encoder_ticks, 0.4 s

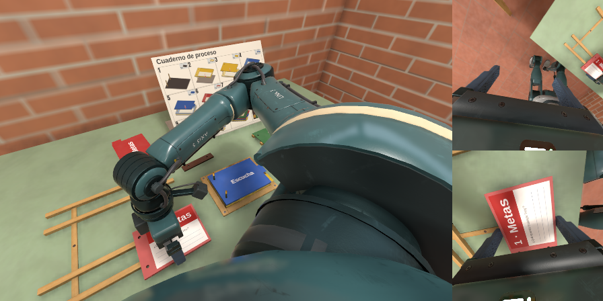R joints 82 47 -99 135 -104 84 21, 295 -148 26, -1 -1 -100, -93 38 1, 109. L joints -9 121 42 120 -48 98 -133, 304 284 322, 0 0 -100, 0 -100 0, 110. Torso joints 354. Base. Head -54 43. Camera 78 -67 467, 43 -59 -68, -81 -59 0
2979,2583,921,3580,866,3003,2288,109,1947,3421,2522,3409,1501,3165,531,110,354,0,0,2048,1438,2537

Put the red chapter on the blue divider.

3023,2588,935,3592,919,3013,2290,104,1948,3423,2524,3406,1503,3167,530,110,352,0,0,2048,1438,2537
